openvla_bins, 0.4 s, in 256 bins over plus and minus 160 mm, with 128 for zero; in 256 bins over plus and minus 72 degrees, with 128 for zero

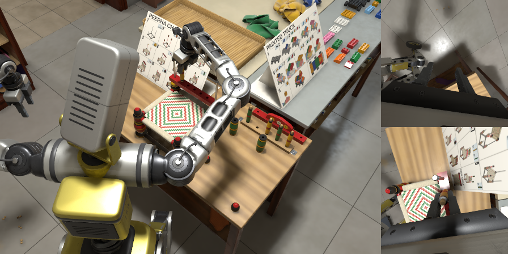R -33 -233 1363, -20 47 86, 66 -59 47, 18. L -612 -72 1277, 0 62 79, 1 -79 62, 54. Base. Camera 1899, 0 -62 -78

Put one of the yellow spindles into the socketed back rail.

129 133 134 128 127 129 0 128 128 128 128 128 128 125 128 128 128
